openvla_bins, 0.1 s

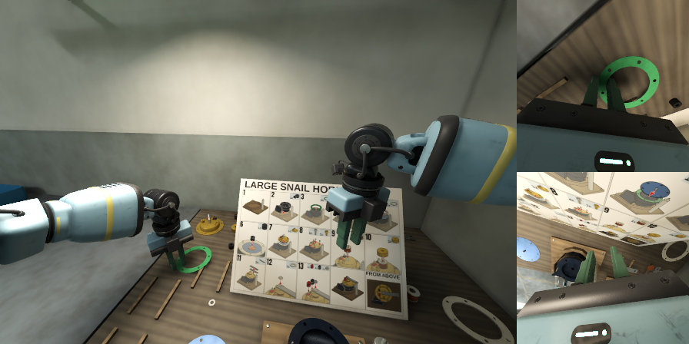R 195 147 396, -1 94 35, 94 -12 33, 28. L -243 277 558, 8 94 33, 82 -25 52, 16. Base. Camera 465, 0 -94 -34

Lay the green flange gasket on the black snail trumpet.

128 128 128 128 128 128 65 128 128 128 128 128 128 20 128 128 128
